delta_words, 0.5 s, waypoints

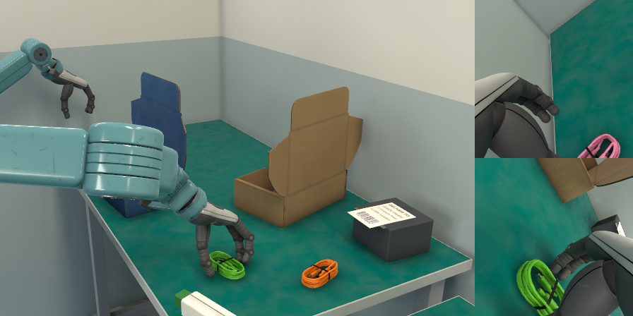R -21 558 910, 19 96 -22, 77 0 63, 61, tips 15 8 124, 21 84 125, 4 86 125. L -486 450 1606, 0 100 0, -65 1 -76, 62, tips 15 -8 124, 21 -85 125, 4 -85 125. Base. Camera 1374, 0 35 94, 100 0 0

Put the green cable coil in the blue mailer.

R down 1 tipaway 0 close 15t500508500i500493500m500492500 L right 0 open 1t500501500i500499500m500500500 B500500500
